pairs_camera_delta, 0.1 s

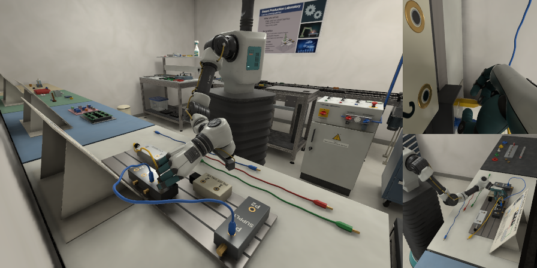R -113 137 520, -77 56 28, -21 20 -96, 13, tips 17 27 106, 17 66 108, 6 43 73, -10 40 64, -22 40 59. Base. Camera 385, 0 -92 -38

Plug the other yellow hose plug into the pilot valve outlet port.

position x=-3 y=-32 z=-8 rotation rx=-1.1 ry=+1.3 rz=+0.0 grip=-1 thumb thumb_x=+0 thumb_y=+0 thumb_z=+0 index index_x=+0 index_y=+0 index_z=+0 middle middle_x=+0 middle_y=+0 middle_z=+1 ring ring_x=+0 ring_y=+0 ring_z=+1 little little_x=+0 little_y=+0 little_z=+1 | base forward=+0 left=+0 turn_left=+0.0
